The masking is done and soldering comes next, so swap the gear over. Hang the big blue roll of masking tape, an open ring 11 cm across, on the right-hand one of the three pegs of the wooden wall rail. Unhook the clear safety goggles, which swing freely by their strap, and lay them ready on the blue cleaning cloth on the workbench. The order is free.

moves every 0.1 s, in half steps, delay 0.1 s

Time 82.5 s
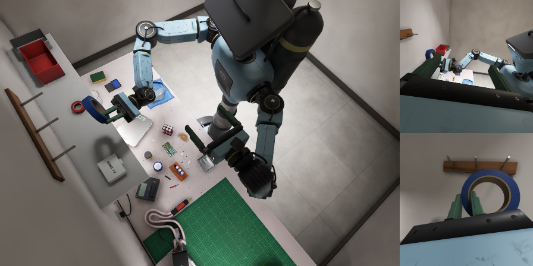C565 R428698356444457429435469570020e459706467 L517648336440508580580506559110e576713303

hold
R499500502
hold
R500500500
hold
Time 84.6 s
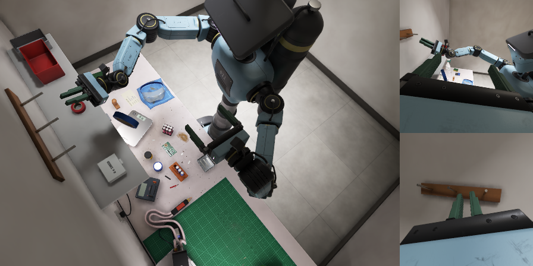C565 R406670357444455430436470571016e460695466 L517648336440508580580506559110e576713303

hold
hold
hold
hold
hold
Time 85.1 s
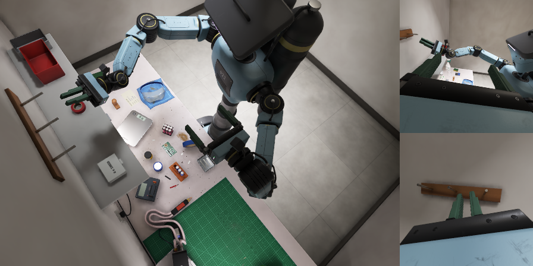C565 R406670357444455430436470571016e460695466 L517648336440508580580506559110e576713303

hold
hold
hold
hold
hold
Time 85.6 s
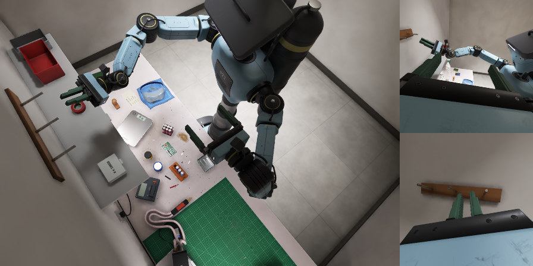C565 R406670357444455430436470571016e460695466 L517648336440508580580506559110e576713303

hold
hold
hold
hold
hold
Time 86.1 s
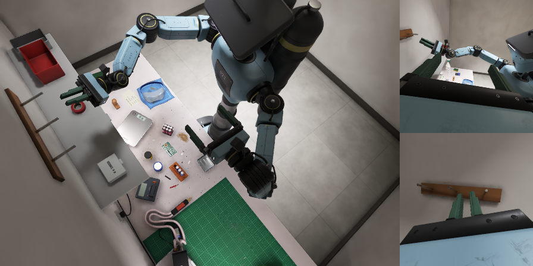C565 R406670357444455430436470571016e460695466 L517648336440508580580506559110e576713303

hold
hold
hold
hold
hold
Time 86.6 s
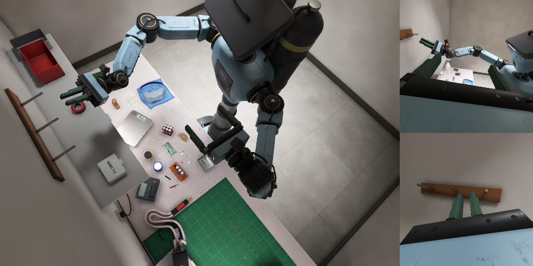C565 R406670357444455430436470571016e460695466 L517648336440508580580506559110e576713303

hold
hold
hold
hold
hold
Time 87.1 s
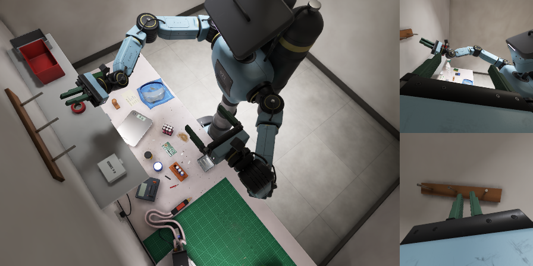C565 R406670357444455430436470571016e460695466 L517648336440508580580506559110e576713303

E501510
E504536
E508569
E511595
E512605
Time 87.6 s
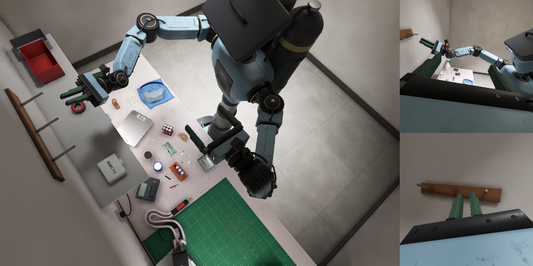C565 R406670357444455430436470571016e460695466 L517648336440508580580506559110e576713303

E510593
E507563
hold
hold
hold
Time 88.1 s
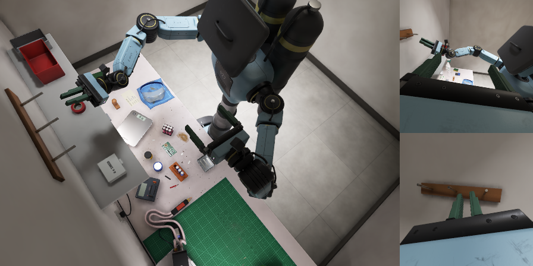C565 R406670357444455430436470571016e460695466 L517648336440508580580506559110e576713303

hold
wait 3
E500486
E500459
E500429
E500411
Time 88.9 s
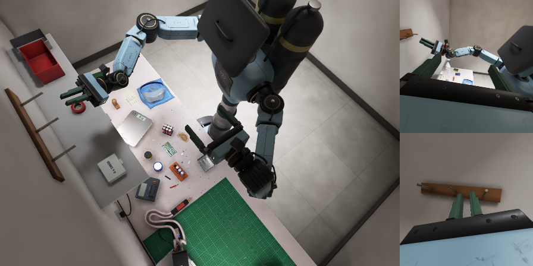C565 R406670357444455430436470571016e460695466 L517648336440508580580506559110e576713303

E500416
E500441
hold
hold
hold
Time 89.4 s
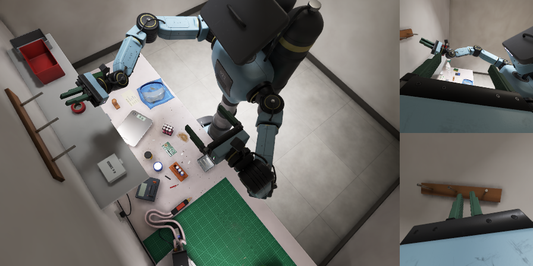C565 R406670357444455430436470571016e460695466 L517648336440508580580506559110e576713303

hold
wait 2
R504512509500500496500
R510528519499498488500
R518546535500496479500
R525562543501496473500
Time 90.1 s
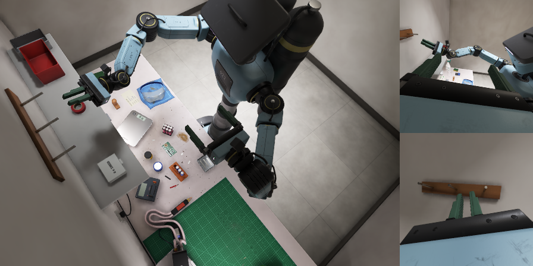C565 R407675360442459430434474570016e459695472 L517648336440508580580506559110e576713303

R529576552502496467500
R533582556503496465500
R534584559501496464500e496508566
R534586559501496464540e499512565
R534586559502498462540
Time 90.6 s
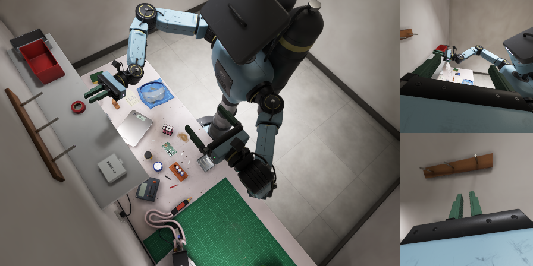C565 R416696375434479427427495568017e457699491 L517648336440508580580506559110e576713303

R534586559502498462540
R534586559501498464540
R533586561501500464538
R533586561502500462500
R535586562502500462500
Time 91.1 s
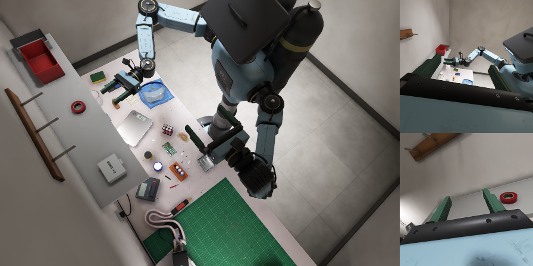C565 R426720392432504426428520567088e459706507 L517648336440508580580506559110e576713303

R535586562501502464500e516516554
R532586563501502464500
R532586563501504464500
R534584564503504465500
R534584564504504463500
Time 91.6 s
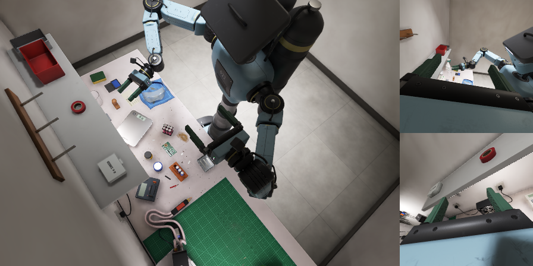C565 R435743410436527428441543569090e465711523 L517648336440508580580506559110e576713303

R534584564504506463500
R533586565504508463500
R533584565503508465500
R532584567505510466500
R535584569507512465500
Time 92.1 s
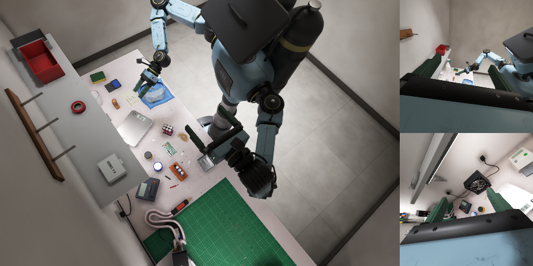C565 R445766428445550433463557573090e473716536 L517648336440508580580506559110e576713303

R538580568507512465500
R540576569506512467500
R543574571508514468500
R547572573510514469500
R551568573512514470500
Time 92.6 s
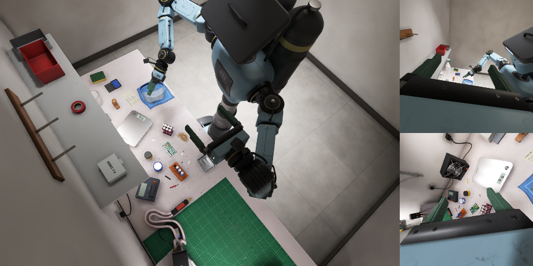C565 R456788447456570444491559580090e483718546 L517648336440508580580506559110e576713303

R553566574512514470500
R556564573511516472500
R559562575512516473500
R561558576512516473500
R562556574512516473500
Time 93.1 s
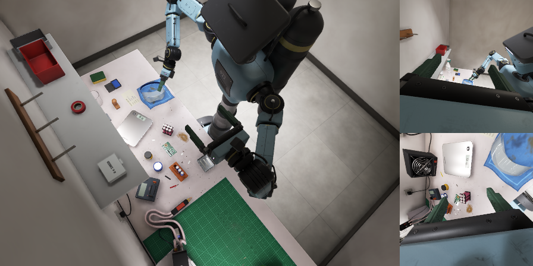C565 R472805468470585457518549585090e492717554 L517648336440508580580506559110e576713303

R564554575514516474500
R567552575514516474500
R567550575514516474500
R569548574516516475500
R571546575516518475500
